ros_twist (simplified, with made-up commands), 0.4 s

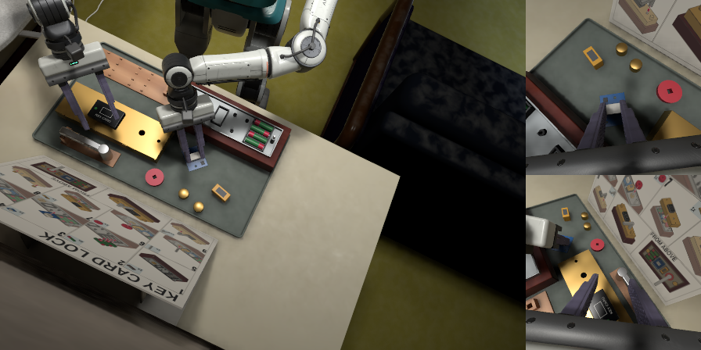R 590 -201 126, 44 35 -83, 62 -78 0, 60. L 584 26 26, 38 25 -89, 57 -82 1, 26. Base. Camera 944 121 1044, -33 9 -94, -21 96 16

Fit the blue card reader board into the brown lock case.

right_twist: {linear: {x: 0.000, y: 0.000, z: 0.000}, angular: {x: 0.00, y: 0.00, z: 0.00}}
right_gripper: {position: 0.060}
left_twist: {linear: {x: -0.002, y: 0.002, z: 0.097}, angular: {x: 0.00, y: 0.00, z: -0.01}}
left_gripper: {position: 0.020}
cmd_vel: {linear: {x: 0.000, y: 0.000}, angular: {z: 0.000}}
